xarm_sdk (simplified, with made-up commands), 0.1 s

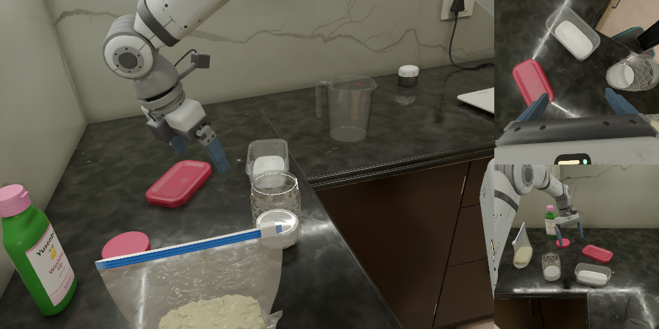R 642 125 981, -12 -33 -94, -94 34 0, 110. Camera 295 608 1286, 40 -77 -50, -91 -41 -10
arm.set_servo_cartesian([641.9, 125.2, 980.9, -180.0, -20.4, -109.8])
arm.set_gripper_position(850)

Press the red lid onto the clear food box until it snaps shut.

arm.set_servo_cartesian([685.1, 91.1, 973.4, -180.0, -13.3, -103.8])
